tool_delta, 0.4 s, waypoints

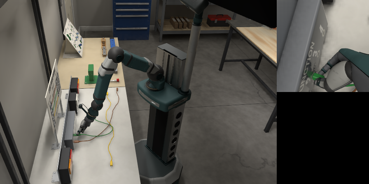R -345 1210 1164, -50 48 -72, -6 81 58, 0, tips 15 36 124, 16 59 126, 7 45 63. Base. Camera 1256, 2 59 81, 100 -4 0

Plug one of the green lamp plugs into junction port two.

R502500501500500500508t500494500i500506500m500500500 B500500500
